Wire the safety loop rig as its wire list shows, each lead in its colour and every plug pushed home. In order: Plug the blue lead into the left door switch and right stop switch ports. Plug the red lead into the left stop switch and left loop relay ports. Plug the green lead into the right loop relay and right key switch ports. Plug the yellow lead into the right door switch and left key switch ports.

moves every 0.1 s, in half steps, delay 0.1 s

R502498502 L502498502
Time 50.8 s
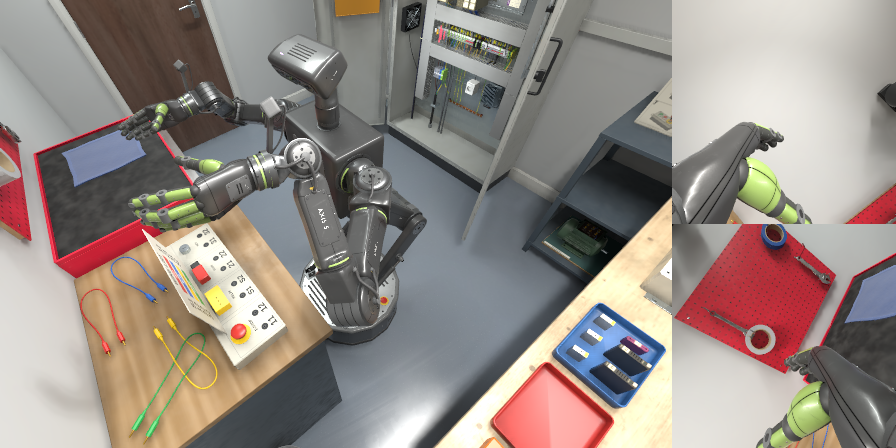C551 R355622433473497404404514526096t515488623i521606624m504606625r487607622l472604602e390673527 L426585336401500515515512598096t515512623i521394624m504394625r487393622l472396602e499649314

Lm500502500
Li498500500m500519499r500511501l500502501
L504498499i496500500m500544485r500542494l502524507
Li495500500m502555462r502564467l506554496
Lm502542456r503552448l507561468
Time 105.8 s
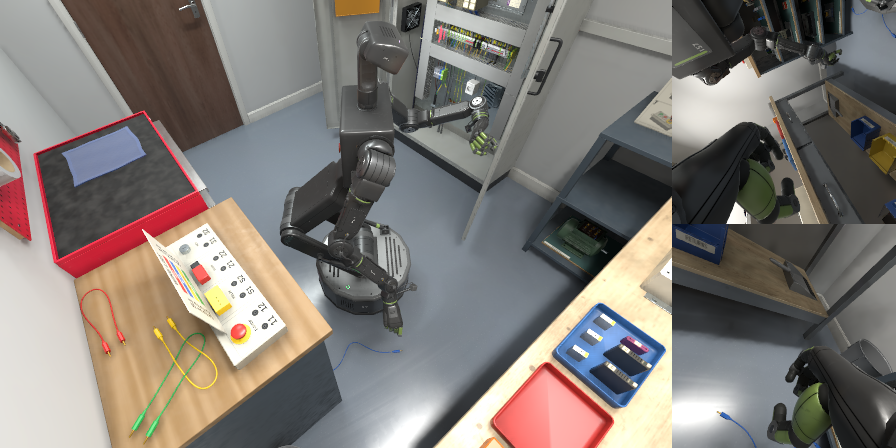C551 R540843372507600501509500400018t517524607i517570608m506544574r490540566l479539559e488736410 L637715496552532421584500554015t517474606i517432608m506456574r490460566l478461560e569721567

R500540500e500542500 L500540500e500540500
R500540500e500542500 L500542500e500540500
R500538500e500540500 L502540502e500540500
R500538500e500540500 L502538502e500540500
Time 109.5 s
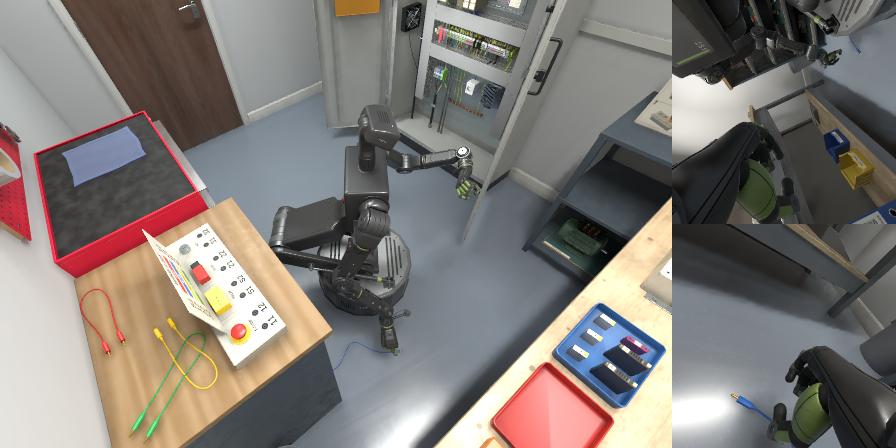C551 R541905370507600500509499400018t517524607i517570608m506544574r490540566l479539559e487800407 L637777494552532420584500555015t517474606i517432608m506456574r490460566l478461560e570785565

hold
hold
hold
L500500500
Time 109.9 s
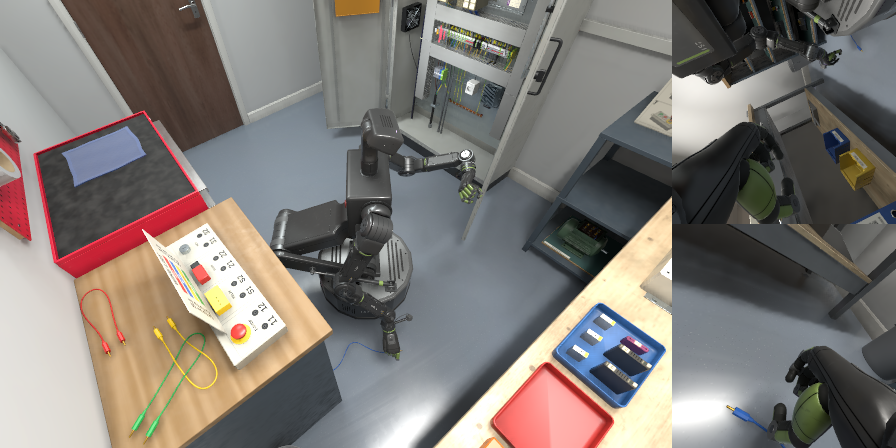C551 R542905366507600501509500400018t517524607i517570608m506544574r490540566l479539559e488800403 L638777490552532421584500555015t517474606i517432608m506456574r490460566l478461560e571785561

hold
hold
hold
R500504500 L502506500
R500518500e502518500 L502520500e500518500
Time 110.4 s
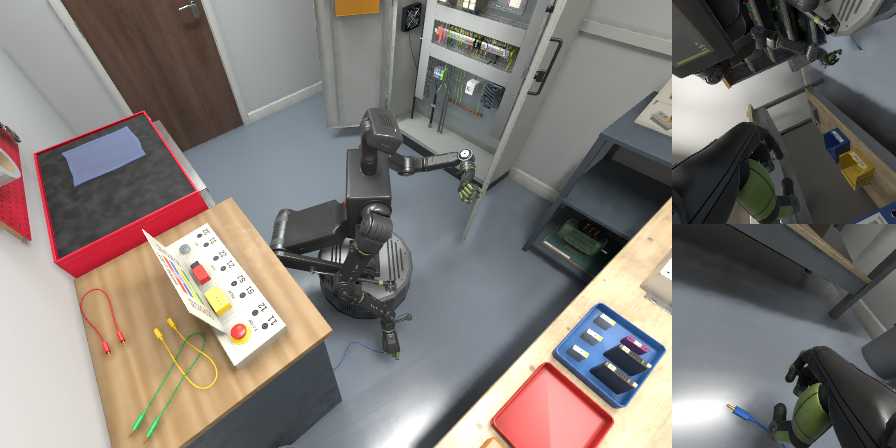C551 R542905366507600501509500400018t517524607i517570608m506544574r490540566l479539559e488800403 L638777490552532421584500554015t517474606i517432608m506456574r490460566l478461560e571785561

R500534500e500534500 L500534500e500534500
R500538500e498542500 L500538500e500542500
R500530500e496534499 L502528502e502534502
R500516500e496520499 L502516500e502520500
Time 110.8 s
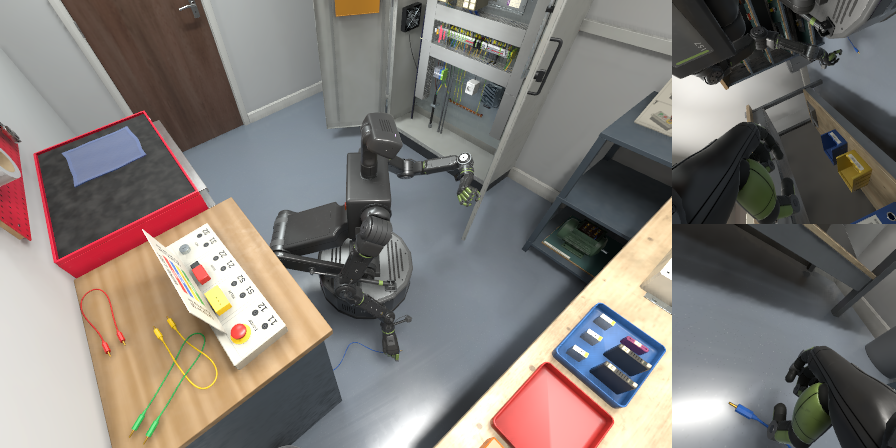C551 R542912366507600501509500400018t517524607i517570608m506544574r490540566l479539559e488806403 L638783490552532421584500555015t517474606i517432608m506456574r490460566l478461560e571791561

hold
R500498500
hold
hold
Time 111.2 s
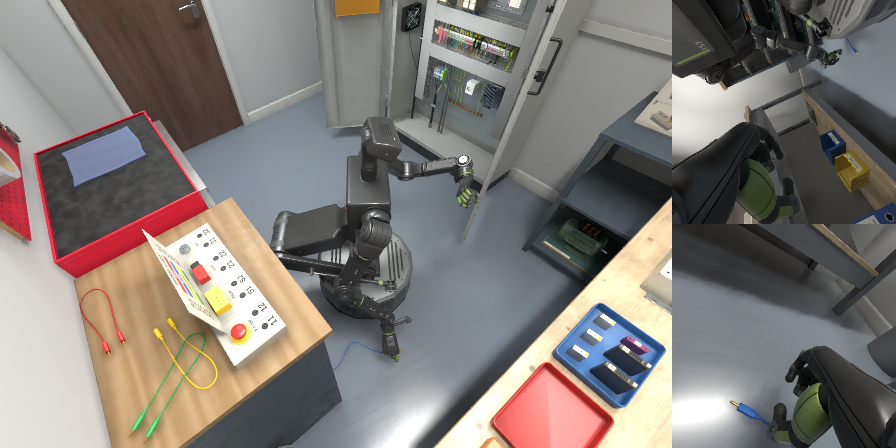C551 R542913366507600501509500400018t517524607i517570608m506544574r490540566l479539559e488808403 L638785490552532421584500555015t517474606i517432608m506456574r490460566l478461560e571794561

R500506502
R499514506500500502500
R496528511
R495538515500500502500e531512503
